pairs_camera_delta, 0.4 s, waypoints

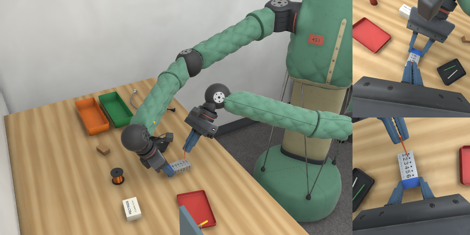R -30 182 1178, 47 57 67, 44 51 -74, 40. L 39 107 1162, -49 86 15, -59 -45 67, 2. Camera 839, -3 -82 -57

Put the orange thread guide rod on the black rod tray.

R: position x=+0 y=+0 z=+0 rotation rx=+0.0 ry=+0.0 rz=-0.1 grip=-40 | L: position x=-3 y=-9 z=+1 rotation rx=+8.9 ry=-8.6 rz=-0.6 grip=-2
